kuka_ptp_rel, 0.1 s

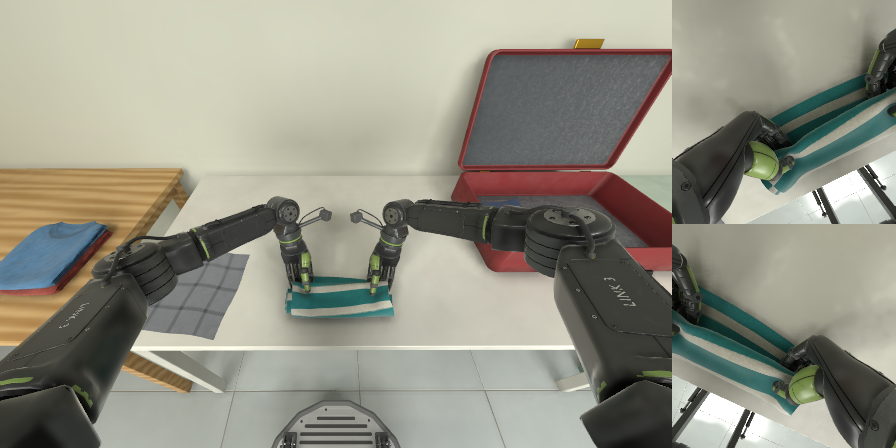R joints 79 26 -108 72 109 -72 49, 425 -99 36, -82 21 -54, 55 0 -84, 12, tips 16 34 125, 21 62 126, 4 62 126, -13 57 122, -28 57 109. L joints 65 23 -81 69 88 -87 51, 431 76 39, -82 -19 -54, -55 1 83, 10, tips 15 -36 124, 22 -61 126, 4 -62 125, -12 -57 122, -28 -59 109. Torso joints 415. Base. Head 0 46. Camera 105 0 625, 69 0 -72, 0 -100 0

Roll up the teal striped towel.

R: PTP_REL {A1 -0.01, A2 -0.03, A3 0.01, A4 -0.06, A5 0.01, A6 -0.02, A7 -0.04}
R: GRIP(0.0)
L: PTP_REL {A1 0.00, A2 -0.03, A3 0.00, A4 -0.07, A5 0.01, A6 -0.01, A7 -0.04}
L: GRIP(0.0)
L: SET_thumb({thumb_x 0.0, thumb_y 1.3, thumb_z 0.6})
